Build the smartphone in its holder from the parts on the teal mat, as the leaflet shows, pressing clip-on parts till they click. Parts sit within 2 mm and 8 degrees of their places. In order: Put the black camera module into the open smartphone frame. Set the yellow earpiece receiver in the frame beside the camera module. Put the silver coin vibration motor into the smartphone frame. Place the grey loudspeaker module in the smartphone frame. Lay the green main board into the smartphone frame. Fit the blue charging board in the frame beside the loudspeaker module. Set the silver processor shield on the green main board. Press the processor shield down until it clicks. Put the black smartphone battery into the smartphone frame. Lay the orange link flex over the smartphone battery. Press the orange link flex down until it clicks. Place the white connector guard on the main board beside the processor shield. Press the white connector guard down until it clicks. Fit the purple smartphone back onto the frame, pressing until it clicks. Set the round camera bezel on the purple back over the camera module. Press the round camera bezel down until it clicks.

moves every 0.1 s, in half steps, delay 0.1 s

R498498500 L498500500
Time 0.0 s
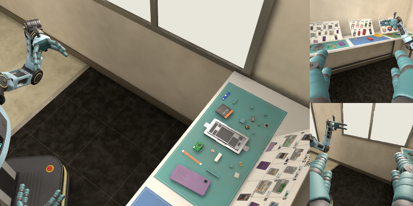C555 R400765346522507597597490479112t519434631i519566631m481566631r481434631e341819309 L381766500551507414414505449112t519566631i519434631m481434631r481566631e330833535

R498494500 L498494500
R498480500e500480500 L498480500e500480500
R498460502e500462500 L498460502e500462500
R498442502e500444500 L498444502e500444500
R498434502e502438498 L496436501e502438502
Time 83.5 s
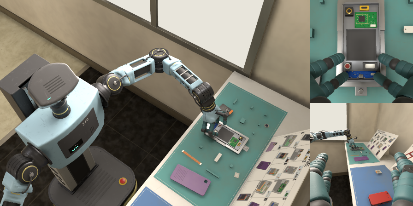C555 R424750305580507560561490421112t519434631i519566631m481566631r481434631e355804314 L563815434536590474438502422051t519534617i519466617m481469616r481529616e501783509

Lr500505501
Lm500496500r500506501
Lm500496501r500507501
Lm500496501
Lm500495501r500508501
Lr500508502
Lr500508502
Lm500495502r500509502
Lt500494495i500506495m500503496r500499497
L498494500t500489492i500511492m500509493r500492493
L498486500t500490493m500510493r500491493
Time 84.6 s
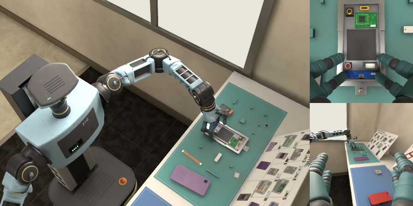C555 R424750305580507560561490421112t519434631i519566631m481566631r481434631e355804314 L564815434536590474438502422046t519531614i519469615m481468615r481531615e501784509

L502476488498498498500t500491496i500509495m500509495r500491495
L509474473497496495500t500497499i500507498m500508498r500492498
L518476448493492493500t500495500m500504499r500497499
L524480425492488490500t500499499i500502499m500502499r500498499
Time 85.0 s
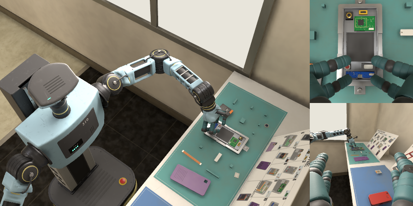C555 R424749305580507560561490421112t519434631i519566631m481566631r481434631e355804314 L564812431537589473439502421026t519521609i519479609m481479609r481521610e503785505

L532482404490486488500t500496499i500504498m500504498r500496498
L536484387489484484500t500499499i500501499m500502499r500498499
L540486377487482481500t500498499i500503498m500504498r500496498
L541490371487482481500t500500501i500500501m500500501r500500501
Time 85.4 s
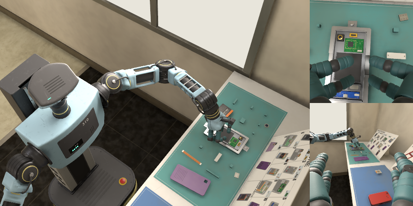C555 R424750305580507560561490421112t519434631i519566631m481566631r481434631e355804314 L570810416544585472445501416020t519518608i519482608m481482608r481518608e509791490

L541494369488482479500r500500501
L541496369488482479500i500499502
L537502381488484479500
L532506394489486482500
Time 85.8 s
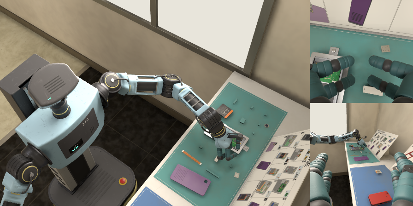C555 R424750305580507560561490421112t519434631i519566631m481566631r481434631e355804314 L577809396555579472454500411020t519518609i519482609m481482609r481518609e513793472

L524512415491488484500
L519516434494490487500
L512518459
L506516479
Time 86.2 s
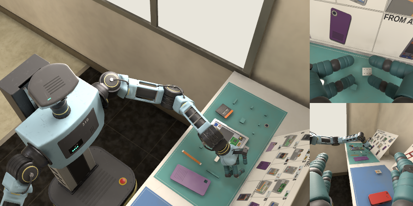C555 R424750305580507560561490421112t519434631i519566631m481566631r481434631e355804314 L582811382562574473460500408020t519518609i519482609m481482609r481518609e512793460

L503510493
L500504498498500498500
hold
hold
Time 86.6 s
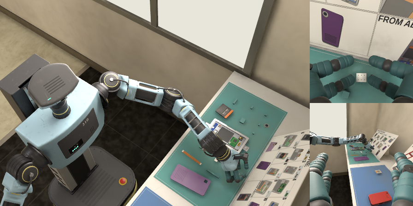C555 R424750305580507560561490421112t519434631i519566631m481566631r481434631e355804314 L582812380564572473461500408020t519518609i519482609m481482609r481518609e512793460

L499500504
hold
L499504504
L499514504
L499524504
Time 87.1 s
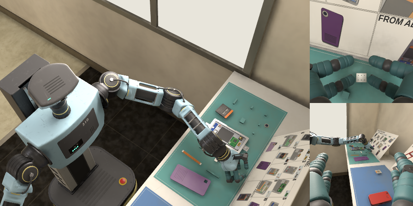C555 R424750305580507560561490421112t519434631i519566631m481566631r481434631e355804314 L582813380564572473461500408020t519518609i519482609m481482609r481518609e512794460

L497530504
L498528502
L498520502
L500514502
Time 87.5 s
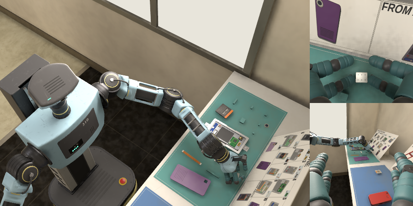C555 R424750305580507560561490421112t519434631i519566631m481566631r481434631e355804314 L582817380564572473461500408020t519518609i519482609m481482609r481518609e512795461

L500508502
hold
L500502502
hold
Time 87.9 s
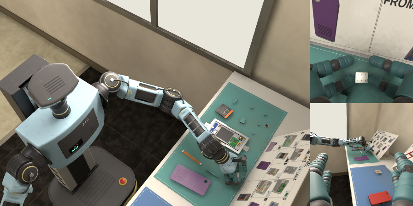C555 R424750305580507560561490421112t519434631i519566631m481566631r481434631e355804314 L582819380564572473461500408020t519518609i519482609m481482609r481518609e511796461

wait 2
Lt500495500i500505500m500505500r500495500
hold
Lt500495500i500505500r500495500
Lt500495500i500505500m500505500r500495500
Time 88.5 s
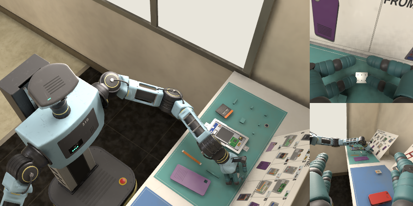C555 R424750305580507560561490421112t519434631i519566631m481566631r481434631e355804314 L582819380564572473461500408011t519513609i519486609m481486609r481514609e511796461

Lt500495500i500505500m500505500r500495500
Lt500495500i500505500m500500499r500500499
Lt500495500i500505500m500500499r500500499
Lt500495500i500505500
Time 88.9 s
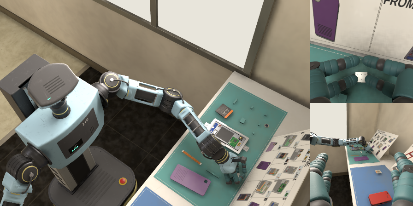C555 R424750305580507560561490421112t519434631i519566631m481566631r481434631e355804314 L582819380564572473461500408000t519508609i519491609m481486609r481514610e511796461

Lt500500499i500500499m500502499r500498499
Lt500500498i500502498m500504498r500496498
Lt500500498i500501498
Lt500498498i500503497m500505497r500495497
Lt500497498i500505496m500508495r500492495
Lt500498499i500503498m500506497r500494497
Lt500500501i500501500m500503498r500497498
L499496504i500500501
L499490504498502500500
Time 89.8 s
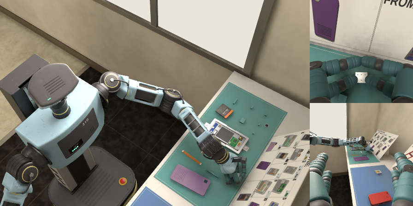C555 R424750305580507560561490421112t519434631i519566631m481566631r481434631e355804314 L582819380564572473461500408000t519506608i519493608m481486609r481514609e511796461

L499480514i500500499
L501470529500506500500t500500499
L504464554500510500500
L507462579500514500500t500498498i500503498m500505497r500495497
